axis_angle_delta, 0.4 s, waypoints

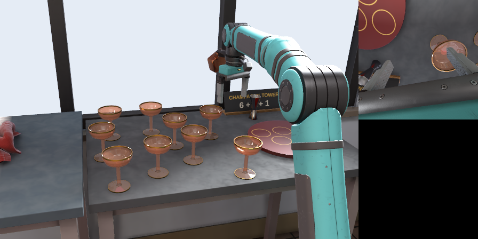R 775 -379 158, 0 0 -100, 0 100 0, 110. Camera -122 536 600, 74 -55 -39, -59 -80 1

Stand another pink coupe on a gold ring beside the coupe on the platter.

position: 3.7 7.0 -2.3; rotation: 0.65 -0.76 0.04 0.3
